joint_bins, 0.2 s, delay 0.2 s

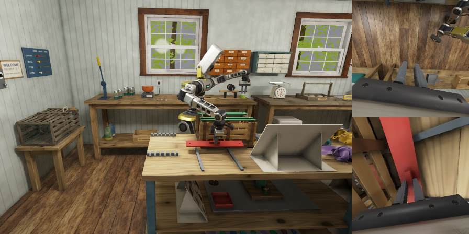R joints 88 80 -106 70 -69 86 -42, 354 -520 900, -17 29 -94, 46 -82 -34, 15. L joints 128 83 -109 104 -81 107 -48, 360 429 1092, 0 0 -100, -94 -33 0, 19. Torso joints 433. Base. Camera 662 -1672 1403, -45 85 -28, 88 47 1

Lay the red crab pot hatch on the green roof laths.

147 130 146 131 121 162 140 0 128 128 128 128 128 128 128 44 128 128 128 128
